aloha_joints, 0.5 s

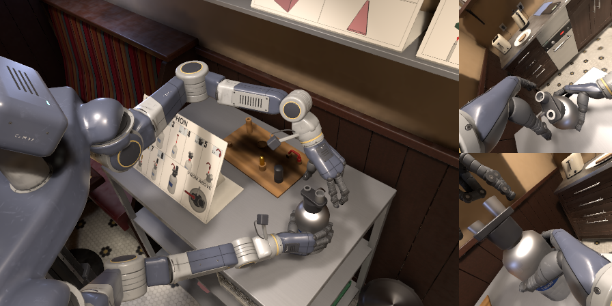R joints -85 43 85 57 -29 8 61, 550 203 973, 50 81 -30, 85 -53 1, 90, tips 16 -10 123, 22 95 125, 5 95 126, -11 95 122, -27 90 109. L joints 52 87 -89 78 105 -58 -33, 568 209 1112, 1 0 -100, -60 80 0, 96, tips 15 11 123, 24 -103 125, 7 -106 125, -10 -40 66, -21 -39 59. Torso joints 713. Base. Camera 401 -404 1902, -7 70 -71, 99 -1 -11
[0.906, 1.517, -1.552, 1.366, 1.839, -1.006, -0.568, 1.00, 0.015, 0.011, 0.123, 0.024, -0.103, 0.125, 0.007, -0.106, 0.125, -0.010, -0.040, 0.066, -0.021, -0.039, 0.059, -1.490, 0.755, 1.492, 0.992, -0.507, 0.133, 1.073, 0.94, 0.016, -0.010, 0.123, 0.022, 0.095, 0.125, 0.005, 0.095, 0.126, -0.011, 0.095, 0.122, -0.027, 0.090, 0.109, 0.713, 0.000, 0.000, 0.000]

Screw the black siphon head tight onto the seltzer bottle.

[0.941, 1.507, -1.561, 1.428, 1.817, -0.994, -0.538, 1.00, 0.015, 0.011, 0.123, 0.024, -0.105, 0.124, 0.006, -0.107, 0.126, -0.010, -0.040, 0.066, -0.022, -0.039, 0.059, -1.482, 0.750, 1.490, 0.973, -0.505, 0.134, 1.076, 0.78, 0.011, 0.034, 0.125, 0.021, 0.072, 0.125, 0.005, 0.074, 0.124, -0.011, 0.087, 0.123, -0.027, 0.087, 0.110, 0.713, 0.000, 0.000, 0.000]
